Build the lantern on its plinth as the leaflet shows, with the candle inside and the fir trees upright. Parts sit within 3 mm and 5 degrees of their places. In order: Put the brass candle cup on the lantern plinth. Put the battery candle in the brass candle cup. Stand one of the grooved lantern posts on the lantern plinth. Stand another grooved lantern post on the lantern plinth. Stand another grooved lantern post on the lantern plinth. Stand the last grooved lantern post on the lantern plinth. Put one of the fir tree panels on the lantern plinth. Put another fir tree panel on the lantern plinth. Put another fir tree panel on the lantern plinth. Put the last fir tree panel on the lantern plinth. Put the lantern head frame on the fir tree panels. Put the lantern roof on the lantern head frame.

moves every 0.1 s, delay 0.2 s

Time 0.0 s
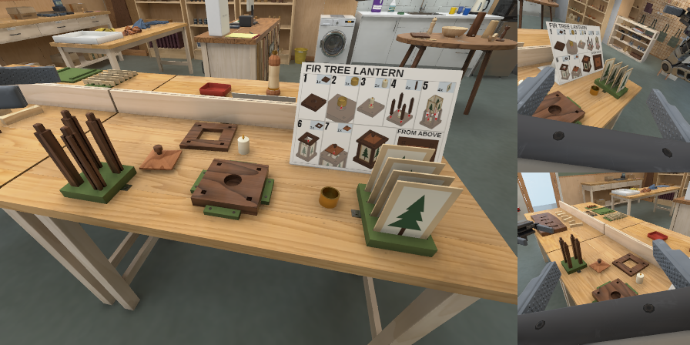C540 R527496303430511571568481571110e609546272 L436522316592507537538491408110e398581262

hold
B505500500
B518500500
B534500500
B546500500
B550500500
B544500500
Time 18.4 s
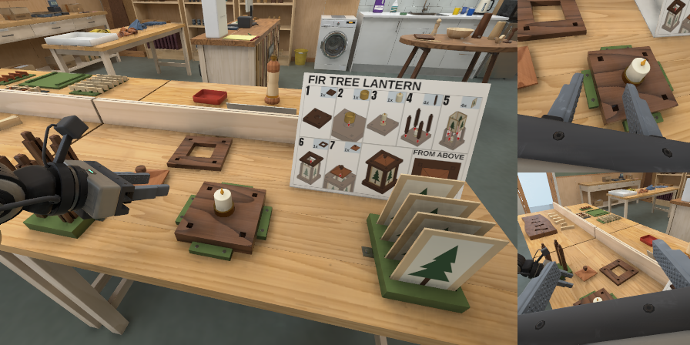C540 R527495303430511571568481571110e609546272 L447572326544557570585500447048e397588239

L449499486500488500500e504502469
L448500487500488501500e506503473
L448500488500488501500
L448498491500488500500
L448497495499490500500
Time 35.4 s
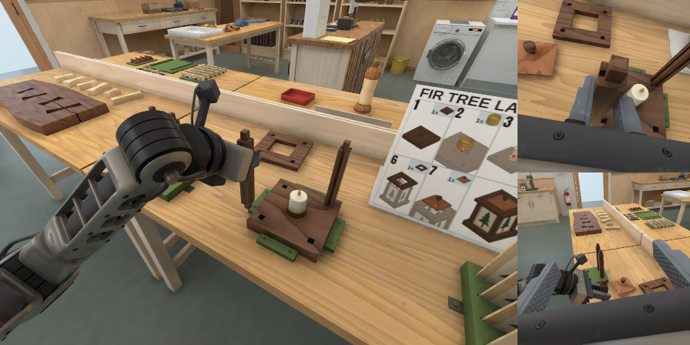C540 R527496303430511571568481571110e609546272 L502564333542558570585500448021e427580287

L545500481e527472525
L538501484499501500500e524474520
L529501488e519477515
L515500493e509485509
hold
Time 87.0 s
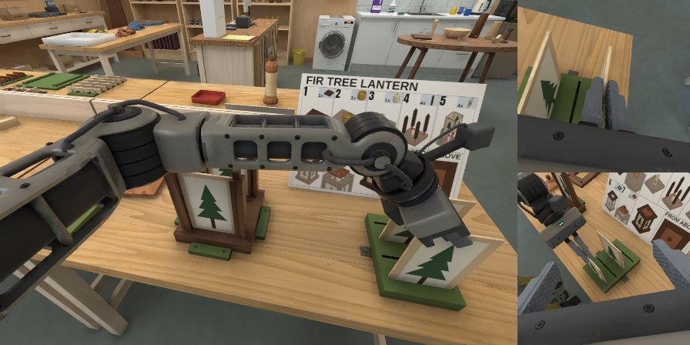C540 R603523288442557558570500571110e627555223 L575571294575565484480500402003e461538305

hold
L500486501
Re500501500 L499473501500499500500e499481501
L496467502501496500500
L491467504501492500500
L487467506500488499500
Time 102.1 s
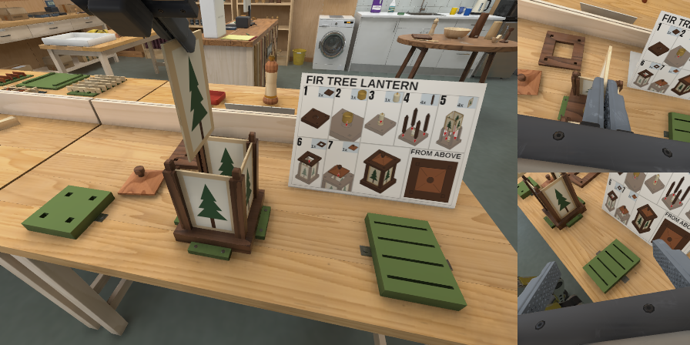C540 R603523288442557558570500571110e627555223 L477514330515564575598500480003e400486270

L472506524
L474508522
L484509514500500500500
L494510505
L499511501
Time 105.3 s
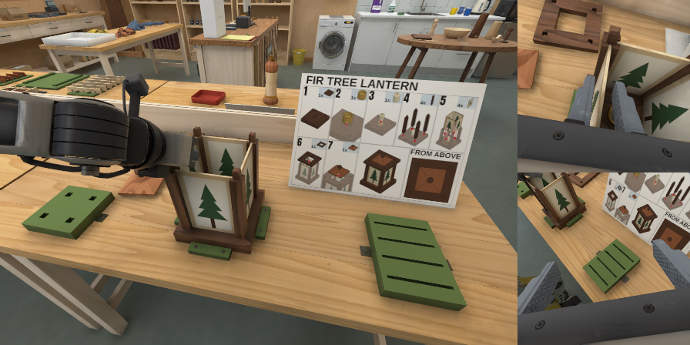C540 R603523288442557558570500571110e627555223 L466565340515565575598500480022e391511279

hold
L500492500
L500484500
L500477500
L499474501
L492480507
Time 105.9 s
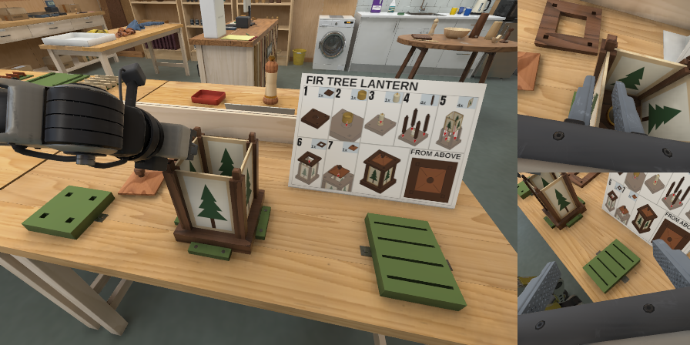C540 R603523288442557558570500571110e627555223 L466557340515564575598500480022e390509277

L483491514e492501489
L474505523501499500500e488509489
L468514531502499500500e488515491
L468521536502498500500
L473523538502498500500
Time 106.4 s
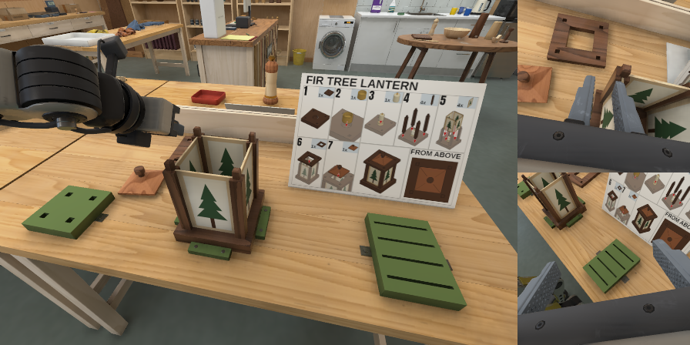C540 R603523288442557558570500571110e627555223 L454557352514563576598500482022e386511272

L482525541502498500500e504518514
L489527543503498499540e511515521
L492528544503498499540
L493528544503498500526
L491528543502498500500
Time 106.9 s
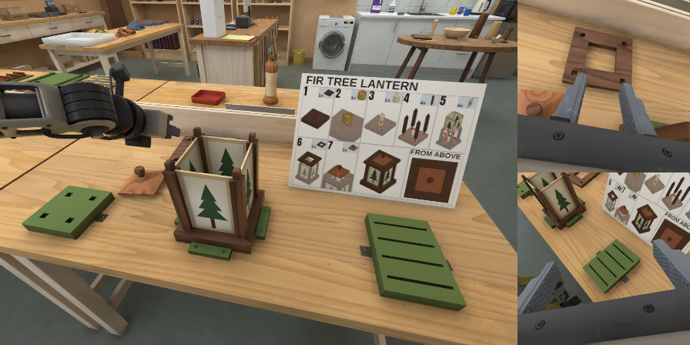C540 R603523288442557558570499571110e627555223 L446570372512560579599500485062e389519280

L488528542502498499500
L486528541502499499500e522513522
L486529539502499500500
L489525532
L493521522
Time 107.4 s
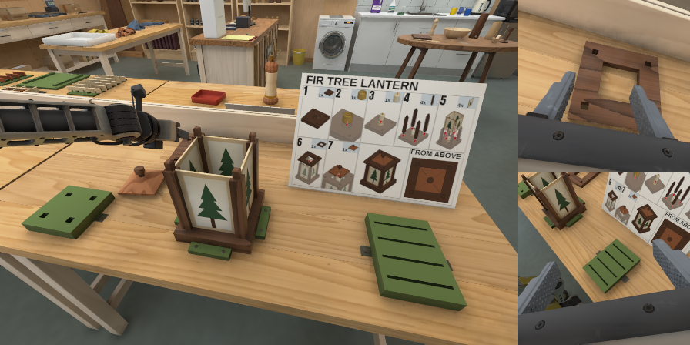C540 R603523288442557558570500571110e627555223 L438586395510558581599500488065e401526292

L497511511
L500504503
hold
hold
L502514507
L502528513
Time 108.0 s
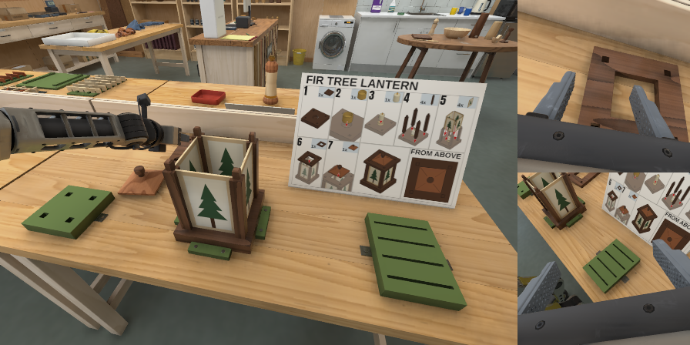C540 R603523288442557558570500571110e627555223 L436591401510557581599500488065e405530296

L503533515
L502527514
L501518509
L500509505
hold
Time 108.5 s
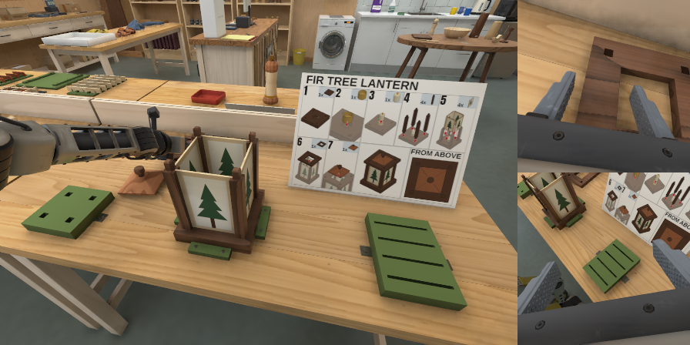C540 R603523288442557558570500571110e627555223 L437605407510557581599500488065e416540301

hold
hold
L500500500500500500460
L500500500500500500460
L500500500500500500460
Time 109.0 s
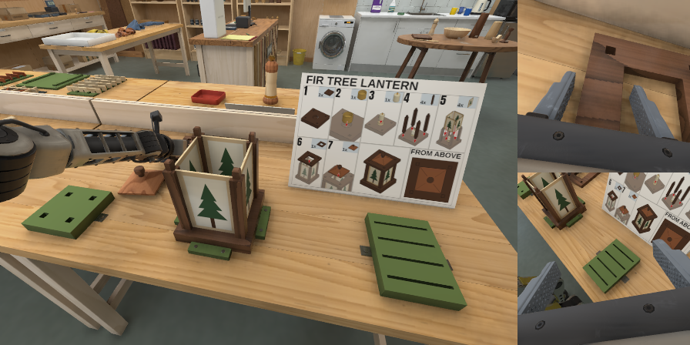C540 R603523288442557558570500571110e627555223 L437606408510557581599500488061e417540301

L500500500500500500490
L500500500500500500490
L500500500500500500490
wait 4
L500496500
L501490500
L504479498
L508471495
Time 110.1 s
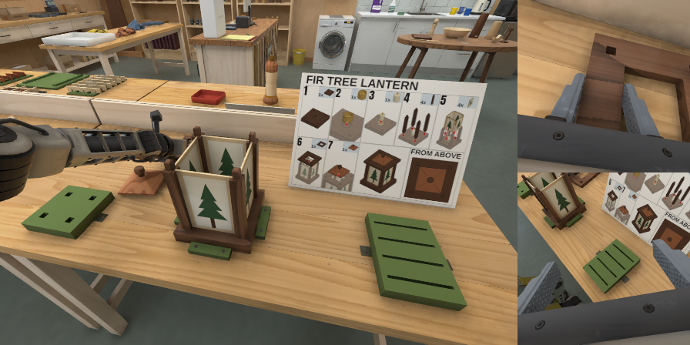C540 R603523288442557558570500571110e627555223 L438604408509558581599501488044e417539301

L513462491
L517456489500501499500
L519454487
L520455485500501499500e490472492
L521456483500501499500e492472492
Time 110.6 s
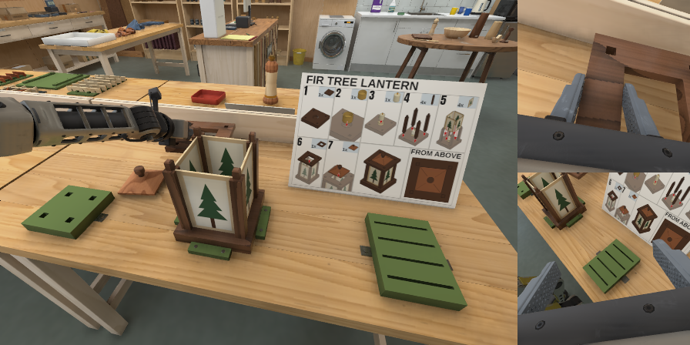C540 R603523288442557558570500571110e627555223 L446582402510558581599501487044e409527298

L520456482500501500500e493474491
L521457480500502500500e494477491
L520459478e494478490
L520461475500501499500e493479489
L520463471500501499500e493482489
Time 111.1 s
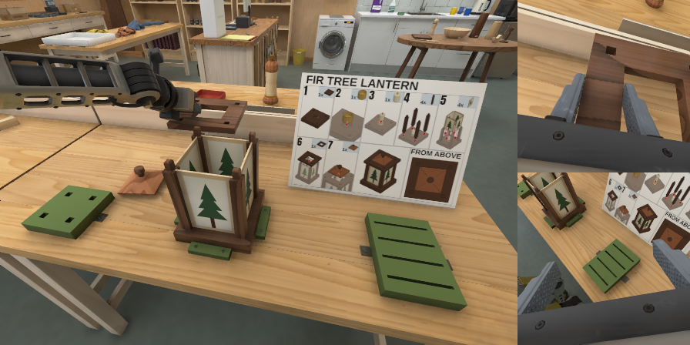C540 R603523288442557557570500571110e627555223 L457559391512558581599501485044e405513293

L519468466500501499500e492483487
L518473462500501499500e491485486
L516480457500502500500e490488486
L514487454e489491486
L513495452500501499500e489495487
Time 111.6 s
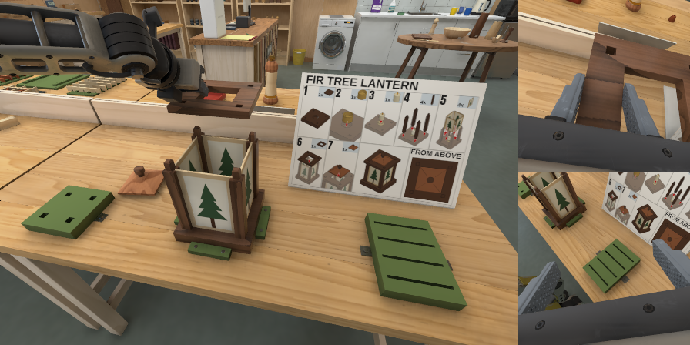C540 R603523288442557557570500571110e627555223 L465545373514557581598501483044e400505285

L513501451500501499500e490497489
L513506452e493498492
L514509454e497498496
L513511462499501499500e501499500
L511509473e503498502
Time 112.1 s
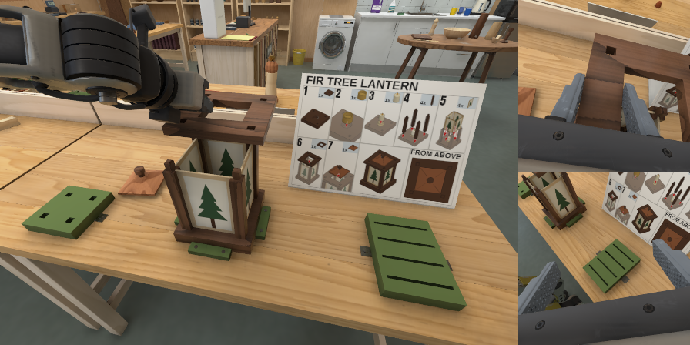C540 R603523288442557557570500571110e627555223 L473546345515557581598501481044e396502280

L507506486
hold
hold
L500499500
L498499500
L490500502
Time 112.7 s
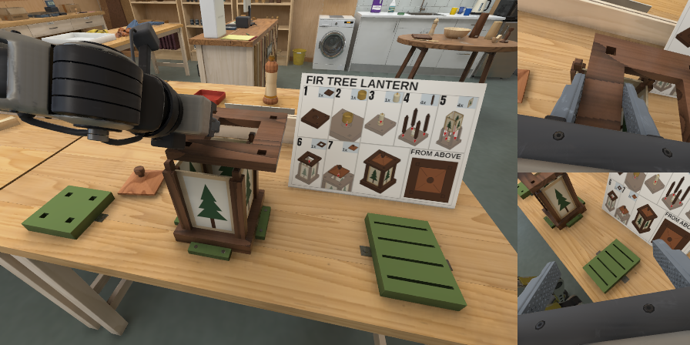C540 R603523288442557558570500571110e627555223 L475549339516558580598500480044e397502281

L481501503
L477505504
L479508503501500499500
L487509502
L495509501
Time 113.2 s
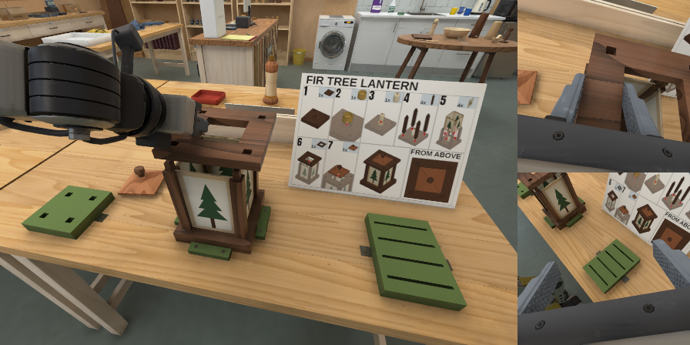C540 R603523288442557558570500571110e627555223 L467551341516557580598500480044e390508276

L499512500
L500514500e502502503
L500514500
L500510500500500500500
L500506499
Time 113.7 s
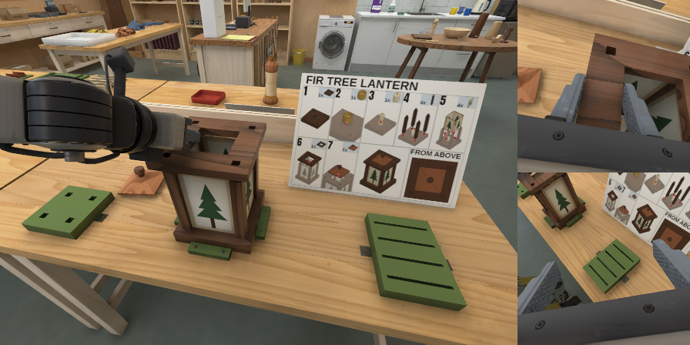C540 R603523288442557558570500571110e627555223 L465557341516557581598500480044e389510276

hold
hold
hold
L500501500500500500522
hold
hold
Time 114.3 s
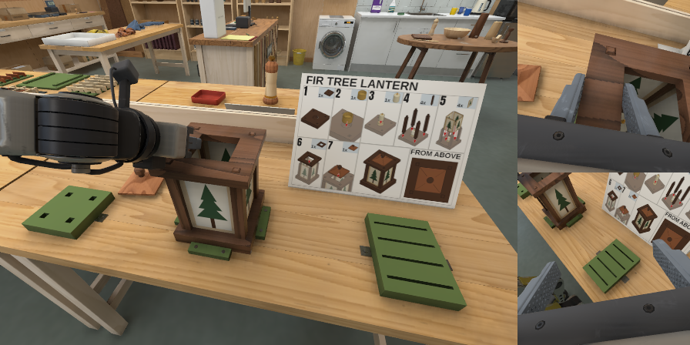C540 R603523288442557558570500571110e627555223 L465559341516557581598500480044e389511277

hold
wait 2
L500494500
L500487500
L500480500
L498477501500500500484
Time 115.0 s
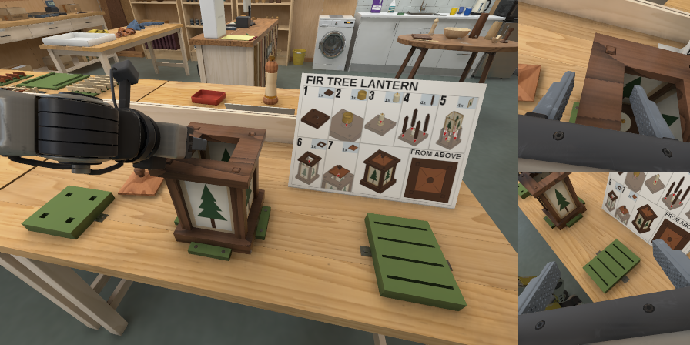C540 R603523288442557558570500571110e627555223 L465557341516557581598500480066e389510276

L491481504
L481488507500499500500
L469498511500498500500e484510480
L459506516500497500500e481517477
L455512518500497500500e483521478
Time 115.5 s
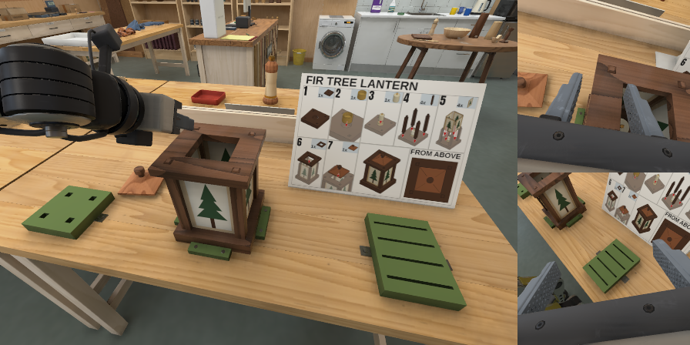C540 R603523288442557558570500571110e627555223 L457548344515557581598500482050e384511269

L455517519500496500500
L460524519500495500500
L464530518500495500500
L468535516500496500500
L471539514500496500500e496518497
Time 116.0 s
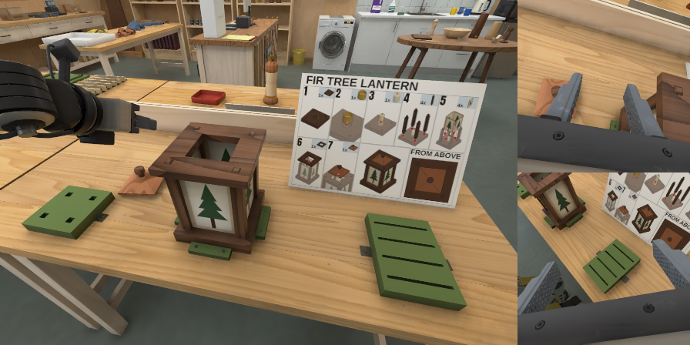C540 R603523288442557558570500571110e627555223 L437558353510557582599500488050e377521261

L474541513500496500500
L476541513500497500500
L483535511500498500500
L489528508
L495515505
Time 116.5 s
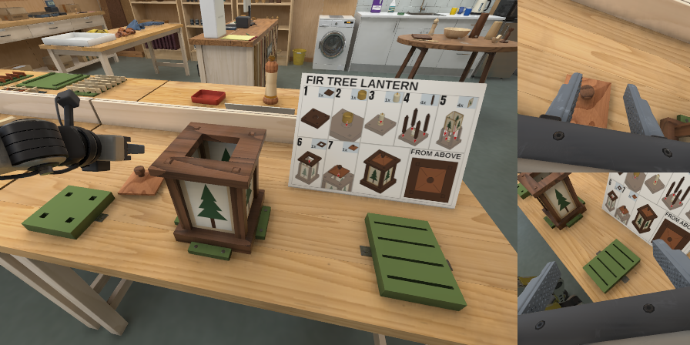C540 R603523288442557558570500571110e627555223 L422579361504557582600500495050e377528262

hold
hold
hold
L501512505
L501525509
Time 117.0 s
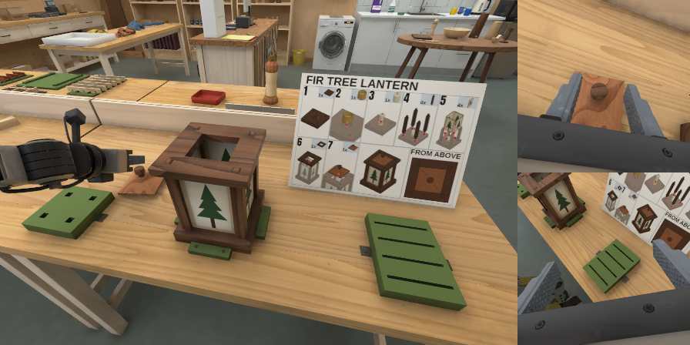C540 R603523288442557558570500571110e627555223 L420584363504557582600500495050e378529263

L501529511
L500524510
L500516506
L500508503
L500503501
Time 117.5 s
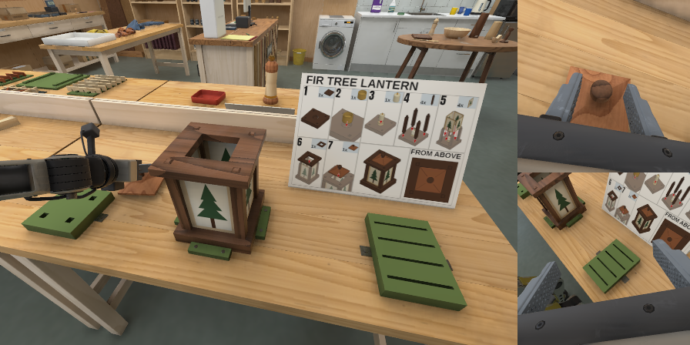C540 R603523288442557558570500571110e627555223 L420596367504557582600500495050e381533270

hold
hold
L500499500500500500460
L500500500500500500460
L500500500500500500464
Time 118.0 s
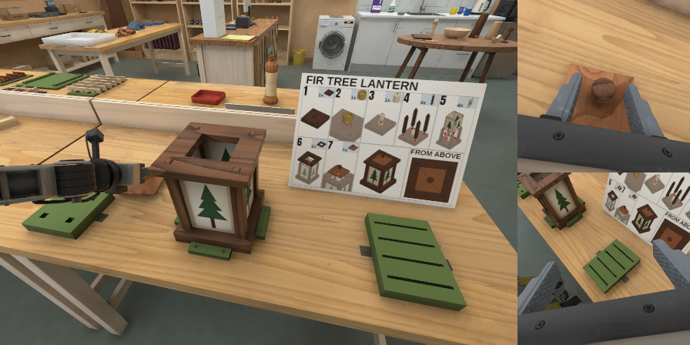C540 R603523288442557558570500571110e627555223 L421597368504557582600500495049e381533270

hold
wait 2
L500495500
L500489500
L503480499
L507472497
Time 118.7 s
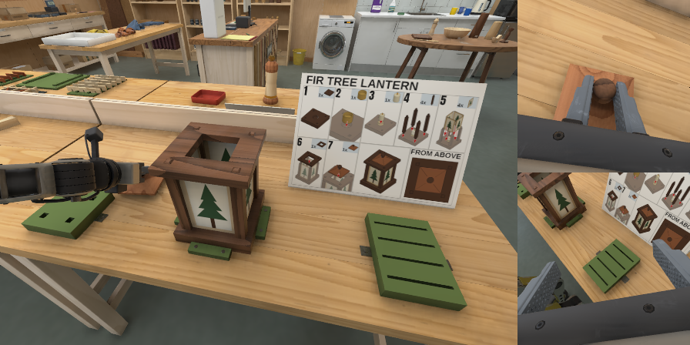C540 R603523288442557558570500571110e627555223 L421595368504557582600500495025e381532270

L511463495500501500500
L515458494500502500500
L517456493500502500500
L518456492500503500500
L519457491501503500500e500487497
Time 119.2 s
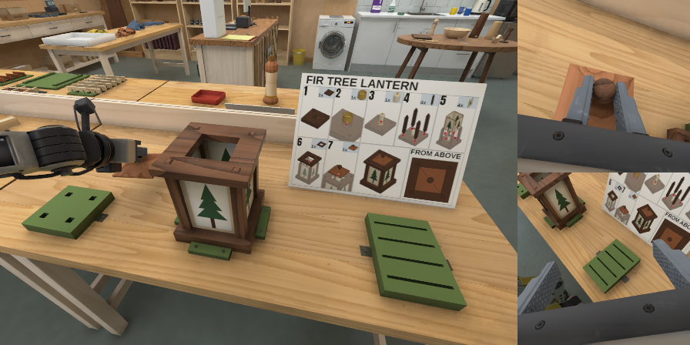C540 R603523288442557558570500571110e627555223 L427576365506558581600500493025e379527266

L519457490501503500500
L521458489500503500500
L522459488500503500500
L524461487500503500500
L526464485500504500500
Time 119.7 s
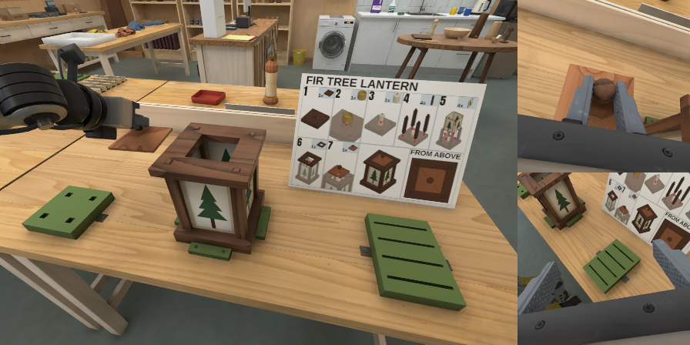C540 R603523288442557558570500571110e627555223 L438553359510557581599500488025e379521265

L529468481500504500500e507483505
L532474478501503500500e508481506
L535485475501502500500
L536496475500502500500
L531504479
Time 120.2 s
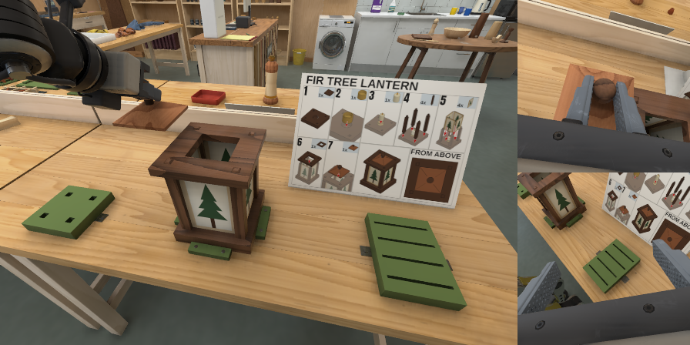C540 R603523288442557558570500571110e627555223 L454538348515557581598500482025e383512269

L524509485
L513507493
L504502498
hold
hold
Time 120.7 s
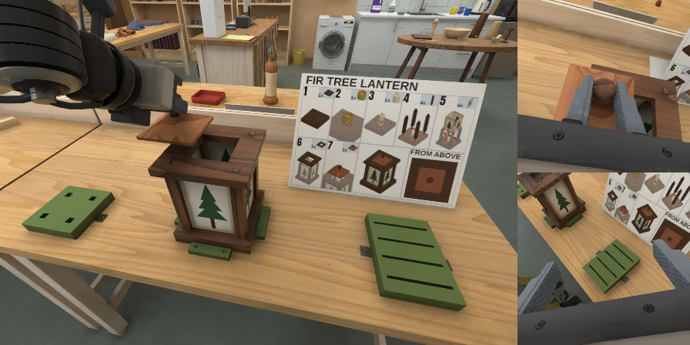C540 R603523288442557558570500571110e627555223 L465540341516557580598500481025e388509274

L515500497
L531502494e523484520
L537506493e529483524
L533508494e527488522
L520509495e518495515
L508509498500501499500e508502507
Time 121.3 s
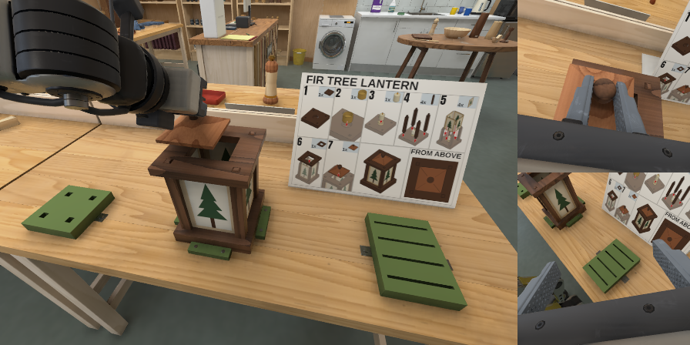C540 R603523288442557557570500571110e627555223 L477542339516557581598500481025e399503283

L502510499e501504503
L500510500
L500508500
L499505500
L499503500
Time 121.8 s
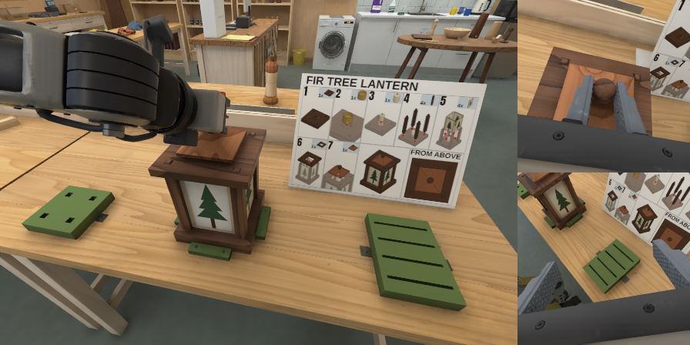C540 R603523288442557558570500571110e627555223 L481548338517557580598499480025e401505286

hold
hold
L500502500499500501525
hold
hold
hold
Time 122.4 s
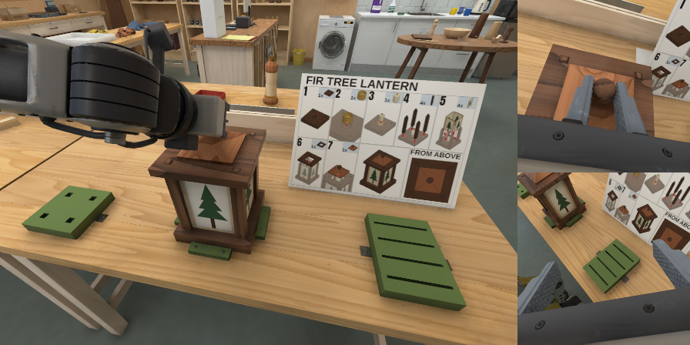C540 R603523288442557558570500571110e627555223 L481548338517557580598499480047e401505286

hold
hold
L499493497
L499485494
L498477492
L498472491
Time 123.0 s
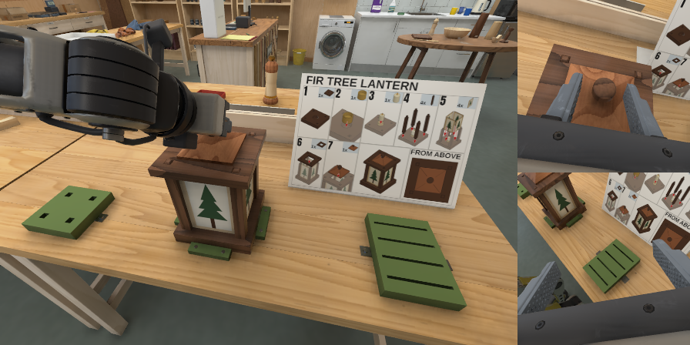C540 R603523288442557558570500571110e627555223 L480545337517558580598500480050e400504285

L499470494e499485489
L500468497
L501467500
L500468501
L500471501
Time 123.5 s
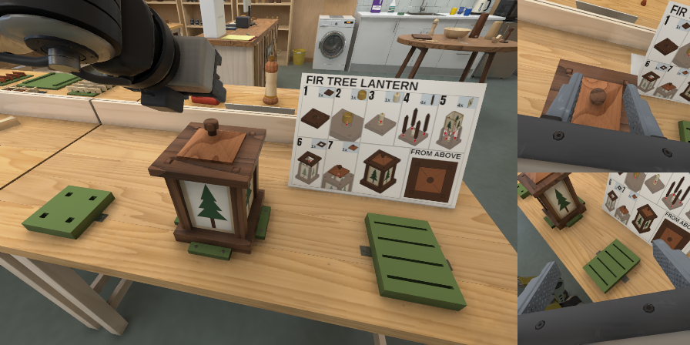C540 R603523288442557558570500571110e627555223 L480527334517558580598500480050e399497280

L500474500
L500485500
L500495500
hold
hold
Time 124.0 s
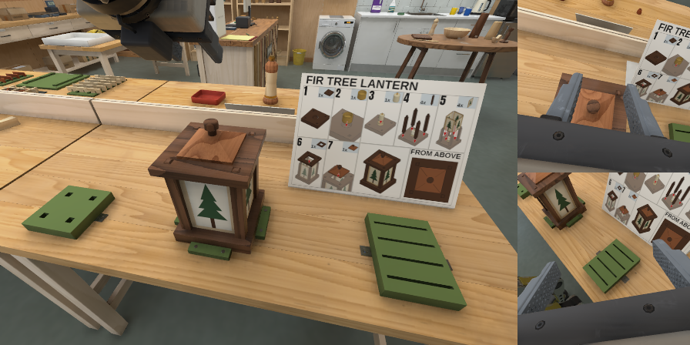C540 R603523288442557558570500571110e627555223 L480518334517558580598500480050e400494278

hold
hold
hold
L499501500
hold
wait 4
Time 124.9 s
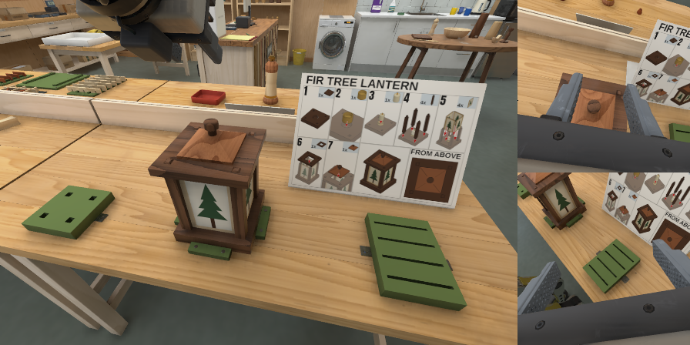C540 R603523288442557558570500571110e627555223 L480518334517558580598500480050e400494278

hold
hold
hold
hold
hold
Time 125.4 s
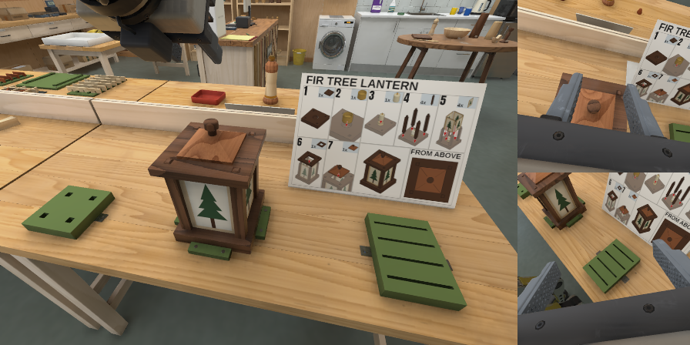C540 R603523288442557558570500571110e627555223 L480518334517558580598500480050e400494278

done
